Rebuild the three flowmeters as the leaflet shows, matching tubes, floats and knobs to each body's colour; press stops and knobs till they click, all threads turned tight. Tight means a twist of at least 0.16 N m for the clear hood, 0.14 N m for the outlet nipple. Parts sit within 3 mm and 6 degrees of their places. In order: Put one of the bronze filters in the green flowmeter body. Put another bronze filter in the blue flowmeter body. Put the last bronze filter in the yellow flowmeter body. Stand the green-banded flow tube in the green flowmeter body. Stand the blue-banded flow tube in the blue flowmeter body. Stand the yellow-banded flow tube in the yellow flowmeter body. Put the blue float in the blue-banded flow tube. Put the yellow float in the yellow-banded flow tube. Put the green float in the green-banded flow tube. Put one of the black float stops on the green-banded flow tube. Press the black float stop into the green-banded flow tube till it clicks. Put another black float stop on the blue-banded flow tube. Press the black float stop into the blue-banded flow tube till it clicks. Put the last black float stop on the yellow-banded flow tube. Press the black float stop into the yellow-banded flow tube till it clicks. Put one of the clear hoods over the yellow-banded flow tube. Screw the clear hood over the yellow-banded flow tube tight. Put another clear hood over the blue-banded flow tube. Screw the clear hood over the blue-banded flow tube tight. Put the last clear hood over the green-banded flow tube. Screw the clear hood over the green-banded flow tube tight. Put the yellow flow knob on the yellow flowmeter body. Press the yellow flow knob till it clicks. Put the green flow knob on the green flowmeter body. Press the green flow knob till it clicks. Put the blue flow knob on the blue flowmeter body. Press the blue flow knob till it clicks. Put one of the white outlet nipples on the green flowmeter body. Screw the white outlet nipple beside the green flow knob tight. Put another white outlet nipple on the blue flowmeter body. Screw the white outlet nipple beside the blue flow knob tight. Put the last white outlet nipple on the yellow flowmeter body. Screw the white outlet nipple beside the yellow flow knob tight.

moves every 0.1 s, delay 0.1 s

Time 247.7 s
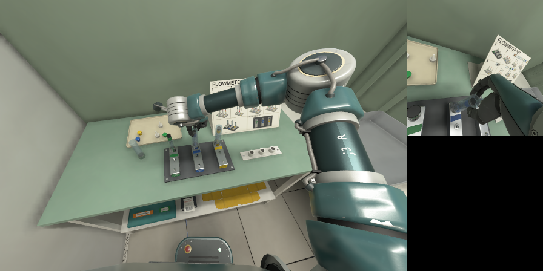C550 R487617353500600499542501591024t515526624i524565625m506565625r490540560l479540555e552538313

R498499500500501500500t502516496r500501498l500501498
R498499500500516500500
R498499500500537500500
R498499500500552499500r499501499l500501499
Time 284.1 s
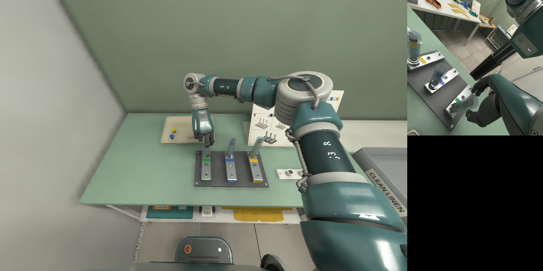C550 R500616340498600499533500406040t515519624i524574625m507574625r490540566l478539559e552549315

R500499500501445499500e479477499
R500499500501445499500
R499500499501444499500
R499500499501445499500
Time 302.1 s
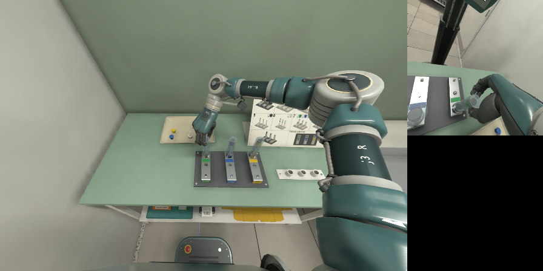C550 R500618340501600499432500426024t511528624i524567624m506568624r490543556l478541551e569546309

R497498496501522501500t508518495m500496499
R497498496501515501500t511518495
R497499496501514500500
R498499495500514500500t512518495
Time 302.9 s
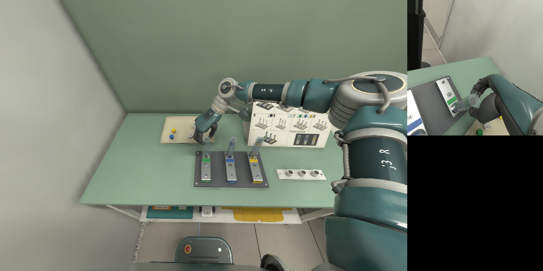C550 R500618340500600499412500453024t511529624i524568624m506567624r490543556l478541551e578544304

Rt512518495
hold
R499499496501507500500
R499499496501515500500
R499499495501513500500
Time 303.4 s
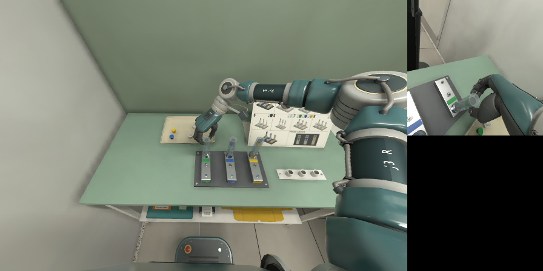C550 R500618340500600499409500458023t511529624i524568625m506567624r490543556l478541551e579544304

R498499496
hold
R498499496
R498499496500501500500
R498499496500504500500
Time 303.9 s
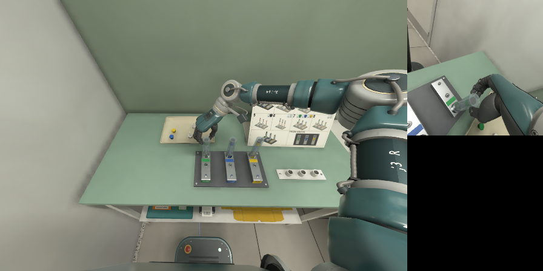C550 R500618341500600499406500466023t510529624i524568625m506567624r490543556l478541551e581543303

R498499496501508500500
R498499496501507500500i498494499
hold
hold
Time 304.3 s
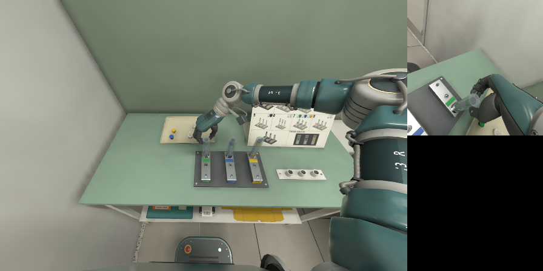C550 R500618341500600499404499473023t510529624i524568625m506567624r490543556l478541551e582542302

R499499499500500500500
hold
hold
hold
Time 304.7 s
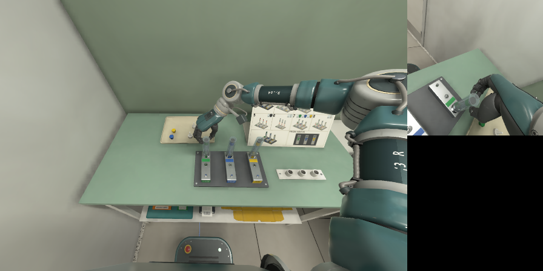C550 R500618341500600498404499474023t510530624i524569625m506567624r490543556l478541551e582542302

R499500499500500500500
hold
hold
hold
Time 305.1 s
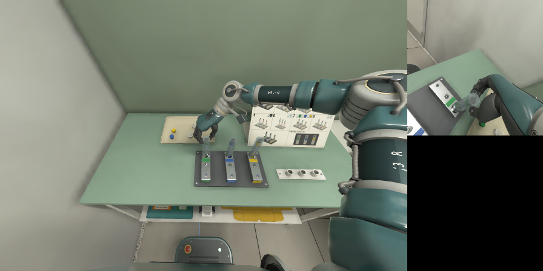C550 R501618341499600497404499473023t510530624i524569625m506567624r490543556l478541551e582543302

hold
R499500499500500500500
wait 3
R499499498t508511498i499495499m499498500
R498499496502501499500t502502500i500499500m500499500
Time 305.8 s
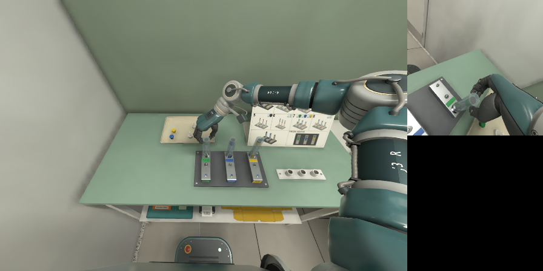C550 R501618341499600497404498473023t511530624i524569625m506567624r490543556l478541551e581543303

R497499495503502499500t500499500i500501500m500501500
R498499495t501499500i500502500m501502500
Rt502499500i500503500m500503500
Rt503499500i500503500m500503500
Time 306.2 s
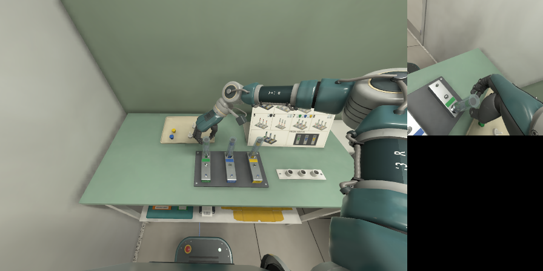C550 R500617341500600499403500474027t508527624i524570625m506568625r490543556l478541551e582542302

Rt504493500i500506500m500506500r500499502l500499502
Rt506492499i500504500m500504500r500497503l500499504
Rt505493499i500501500r500498506l500499503
Rt503498500r500499504l501499505
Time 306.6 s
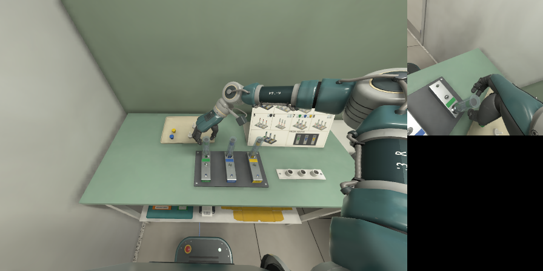C550 R500617340500600499403500474039t512521624i524576625m506574625r490542558l478541553e582542302

hold
Rr500500502l501499504
Rr500500502l500500502
Rr500500502
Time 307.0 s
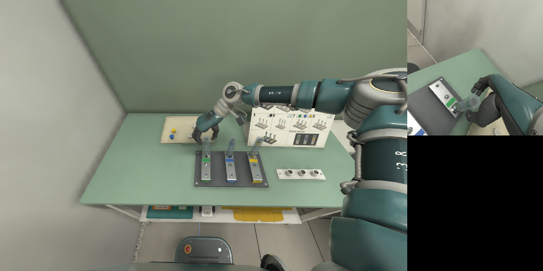C550 R500617341500600500403500474040t515519624i524575625m506574625r490540563l479539558e582542302

R499498499r500500502l500500501
R499493499r500500502
R498486499500498500500m500501500r500500502
R497479500500492500500t500505500i499498500m500498500r500500501l501500500
R495478502500484500500t500502500i500498500m500498500
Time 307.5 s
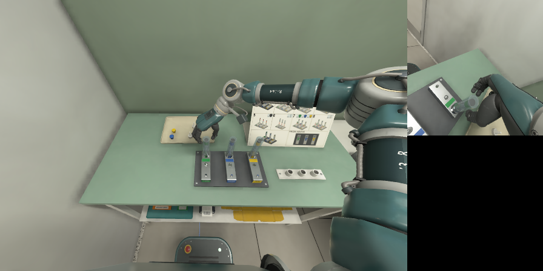C550 R500615341500600499404500473040t515519624i524575625m506574625r490540565l478539560e582541302

R491484507500473499500t500505500i500498500
R487493510500464499500t500499500i500500501m500500501
R485498512500460499500
R485501511500459499500
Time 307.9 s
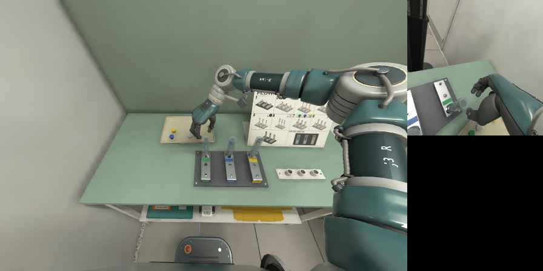C550 R497608344500600500419500442035t515523624i524573625m506573625r490540566l479539560e572542308

R487502509500460499500i500500499
R488503508500460500500
R489504508500460499500
R488504509500460499500
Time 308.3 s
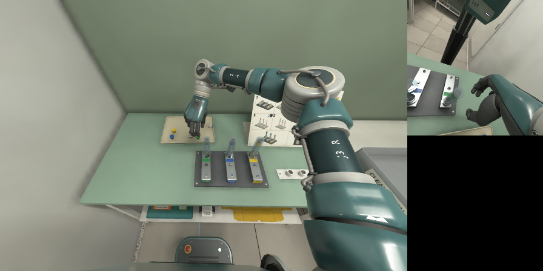C550 R493609348500600500463500407037t515521624i524573625m506573626r490540566l479539560e552546314

R488504508501460499500
R489504508501459499500e453511498
R491504507501459499500e457507497
R491505507500460499500e459500494
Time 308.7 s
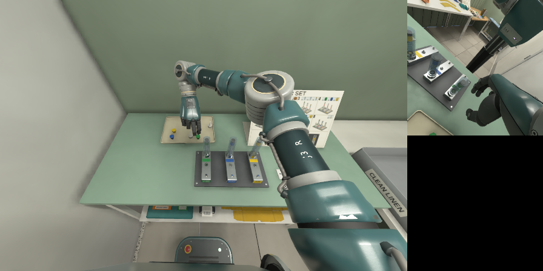C550 R489611352500600500520500402037t515521624i524573625m506573626r490540566l479539560e532550316

R491504508501460499500e465493493
R491504507501460499500e475498495
R491504507501460499500e485503497
R491505507500460499500e494508498
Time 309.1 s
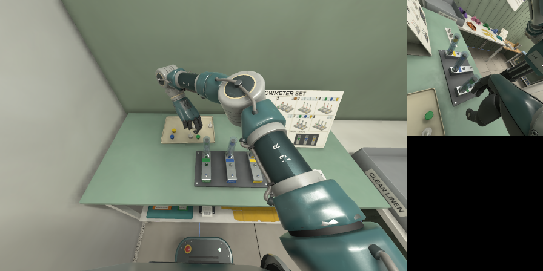C550 R485613355501600501570500428037t515521624i524573625m506573626r490540566l479539560e519549314

R491504507500460500500e502510501
R491504507500460500500e510513502
R492505507501460500500e511510504
R491505507501460500500e514506503
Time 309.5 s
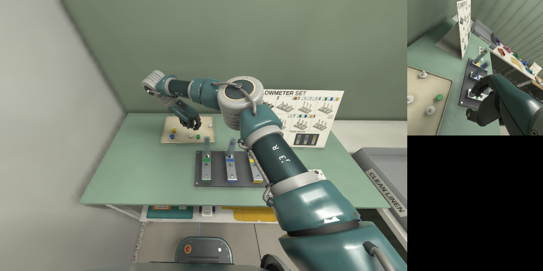C550 R481615359500600500597500478037t515521624i524573625m506573626r490540566l479539560e519552314

R491505507500460500500e517507503
R491504507500460500500
R491505507500460500500e521509504
R491504507501460500500
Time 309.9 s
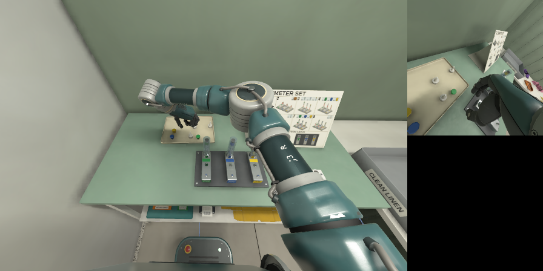C550 R478617362500600501594500534037t515521624i524573625m506573626r490540566l479539560e526554315

R491506507500460500500
R490505508500460500500
R489506508500460500500
R489506508500460500500
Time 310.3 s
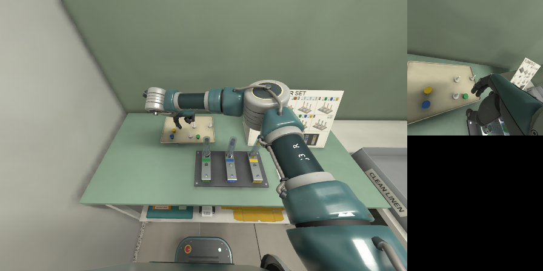C550 R474619366500600500560500580037t515521624i524573625m506573626r490540566l479539560e535554316

R490506508500460500500
R489507509500460500500
R488508510500460500500
R486509512500462500500
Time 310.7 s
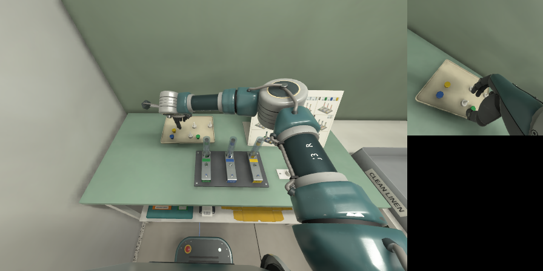C550 R469621370501600500507499600037t515521624i524573625m506573626r490540566l479539560e544554316

R485510514500469501500e505525499
R481513516500477501500e493528500
R477519520500488501500
R473521523
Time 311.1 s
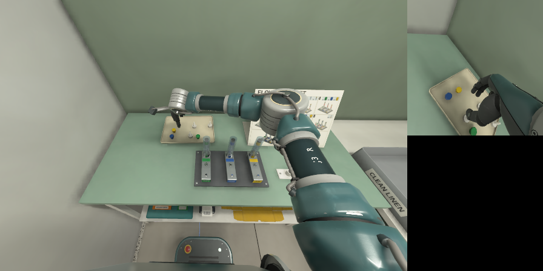C550 R463625376501600501462500593037t515521624i524573625m506573626r490540566l479539560e546560316

R474523521e459525497
R480524517e465528494
R488524510e475524493
R494521505
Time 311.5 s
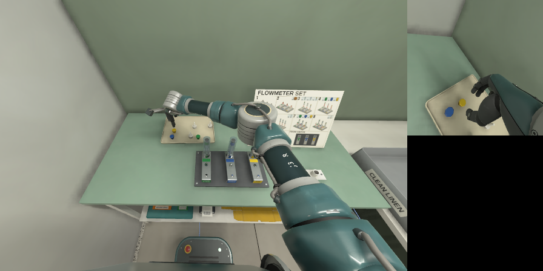C550 R454635384501600501458500591037t515521624i524573625m506573626r490540566l479539560e531570315

R497514501
R499509499e495510497
R500503499e497508498
hold
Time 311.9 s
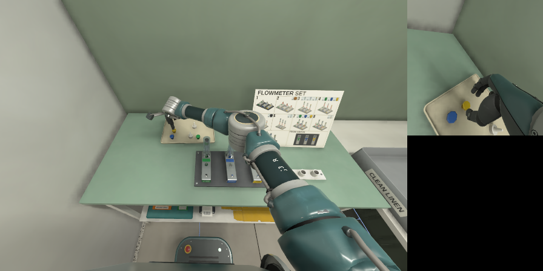C550 R452642386501600501459499591037t515521624i524573625m506573626r490540566l479539560e527575313

hold
hold
hold
R500504499
R501508499
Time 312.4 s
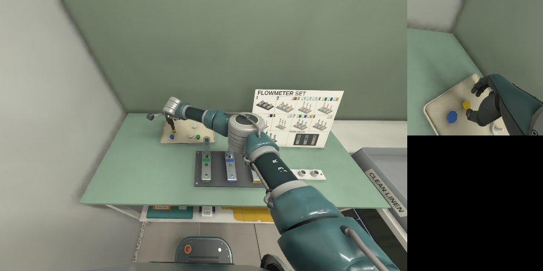C550 R452642386500600501459499591037t515521624i524573625m506573626r490540566l479539560e527576313

R502514498
R502517499
R502518499
R501515499t500502500i500498500m500496499
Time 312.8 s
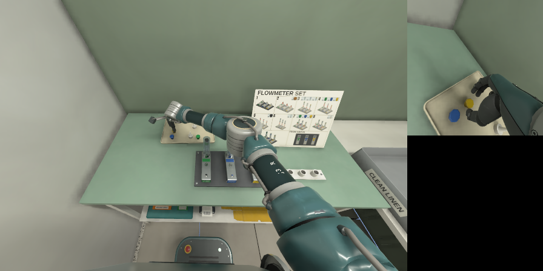C550 R453648386500600501459500591037t515521624i524573625m506573626r490540566l479539560e526579312

R501511499t500504500i500496500m500494499
R500506498
R500502499t500504500i500496500m500496500
Rt500503500i500496500m500496500
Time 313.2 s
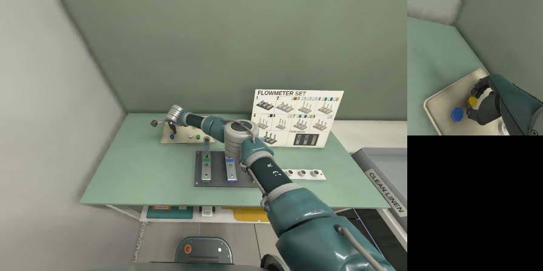C550 R453653386500600501459499591029t515524624i524569625m506567625r490540566l479539560e525581311

Rt500503500m500496500
R499499498t500503500i500496500m500496500
Rt500504500i500496500m500496500
Rt500499500m500501500
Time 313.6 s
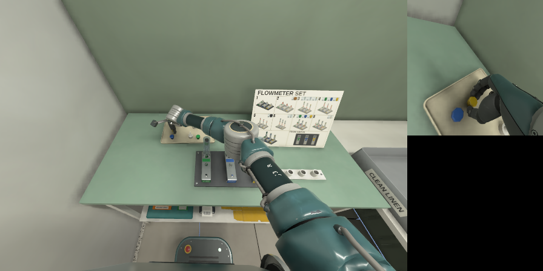C550 R453653386500600501459499591022t515527624i524565625m506564625r490540566l479539560e524581311

Ri500496500
Rt500504499i499500500m500498499
Rt500510498i500499499m500495499r500500499l500500499
Rt500509498r500500497l500500497
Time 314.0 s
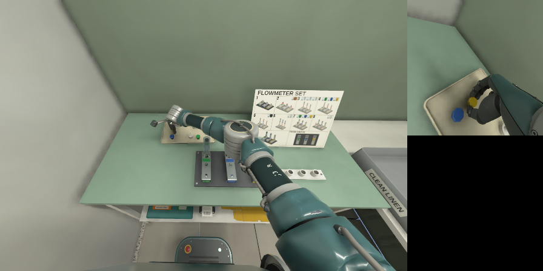C550 R453653386500600501459499591021t515527624i523563625m506564625r490540566l479539560e524581311

Ri500497500
R501499498t501508498i499497499m500495498r500500497l501500497
Rr500500497l501501498
Rl501501498
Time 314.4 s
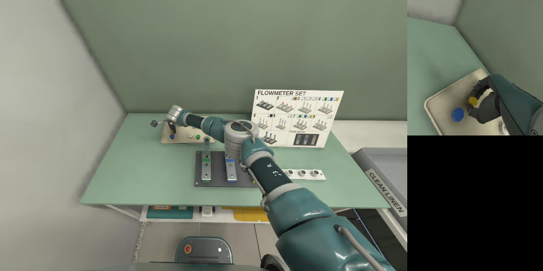C550 R453653386500600501459499591020t515529624i524563625m506564625r490540562l479539556e525581311

Rr500500497l500500498
Rl500500498
R500496499t500508498r500501497l500500498
R500491499
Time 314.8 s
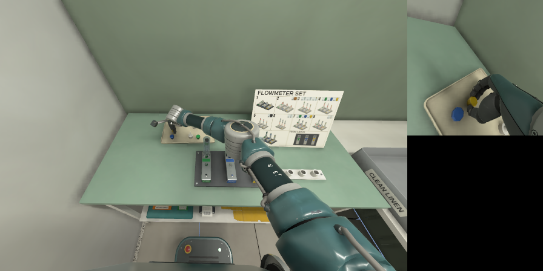C550 R454653386500600501459499591020t516529624i523563625m506563625r490540559l479540553e525581311

R503482497500502500500l500501498
R507473494500505500500
R516466489500508500500r500501499
R526462483500511500500
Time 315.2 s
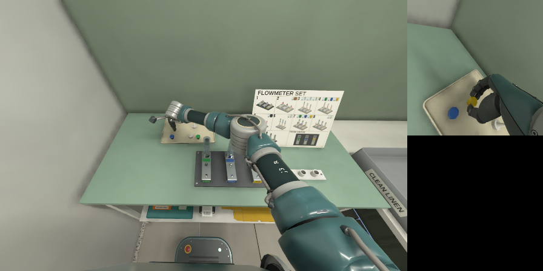C550 R455644385500600501463499593020t516529624i523563625m506563625r490541557l478541551e529578313

R534462479500514500500t500509498i500496499m500494498l500501499
R538464477499515500500t500510497m500493497r499501499
R540467476499516500500
R542469475499517500500
